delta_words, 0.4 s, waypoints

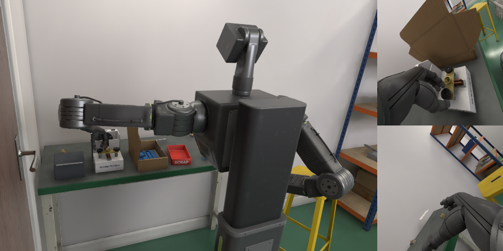R 334 563 1222, -64 -6 76, 77 -4 64, 81, tips 13 -10 103, 18 89 104, 3 90 105, -11 90 102, -24 88 86. L -359 539 1124, 0 100 -2, -53 -2 -85, 27, tips 13 -20 105, 20 -59 105, 5 -59 105, -8 -33 54, -18 -33 50. Base. Camera 653, 3 34 94, 100 -8 0

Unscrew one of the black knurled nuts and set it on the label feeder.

R right 0 tipaway 0i500500500r500500500 L right 2 down 11 away 2 tipaway 1 cw 46 close 1t499500500i500500500m500501500r500499501l500499500 B500499500
